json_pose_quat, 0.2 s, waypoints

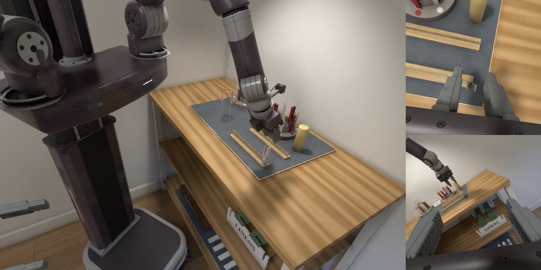R 259 -347 1019, 61 79 -7, 72 -58 -38, 94. L 490 262 964, 24 45 -86, 87 -49 -1, 33. Base. Camera 625 -408 1408, -42 70 -57, 85 52 2
{"right": {"position": [0.259, -0.347, 1.019], "rotation": [0.415, -0.706, -0.191, -0.541], "gripper": 0.094}, "left": {"position": [0.490, 0.262, 0.964], "rotation": [0.137, -0.834, -0.484, -0.225], "gripper": 0.033}, "base": [0.000, 0.000, 0.000]}

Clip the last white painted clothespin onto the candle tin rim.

{"right": {"position": [0.259, -0.346, 1.019], "rotation": [0.415, -0.706, -0.192, -0.541]}, "left": {"position": [0.490, 0.258, 0.957], "rotation": [0.131, -0.839, -0.478, -0.223]}}
